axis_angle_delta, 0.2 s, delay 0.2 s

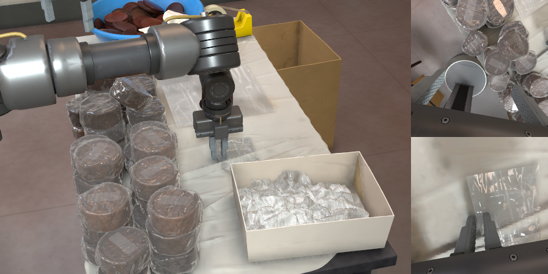R 565 -373 753, 4 3 -100, 69 -73 1, 13. L 453 -57 1079, 0 0 -100, 0 -100 0, 110. Camera -423 -1016 1617, 68 47 -57, 54 -84 -4

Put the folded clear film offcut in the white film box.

right position: 0.4 -0.5 -0.3; rotation: 0.92 0.39 -0.04 0.5; gripper: 0.0
left position: 0.1 -0.1 0.0; rotation: 0.33 0.93 -0.16 0.1
